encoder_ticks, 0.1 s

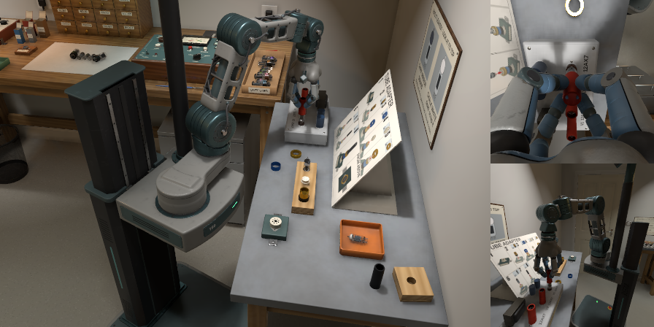R joints -93 20 18 91 0 72 -84, 161 546 148, 0 0 -100, -93 38 0, 21, tips 0 -20 156, 19 0 156, 0 20 156, -20 0 156. Torso joints 575. Base. Camera 738 -708 942, -43 66 -61, 84 54 -1
985,2274,2248,3083,2045,2862,1091,21,0,-20,156,19,0,156,0,20,156,-20,0,156,575,0,0,2048

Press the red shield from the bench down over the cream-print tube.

984,2274,2258,3114,2046,2820,1091,6,0,-7,150,0,1,146,0,-1,145,-1,1,146,575,0,0,2048
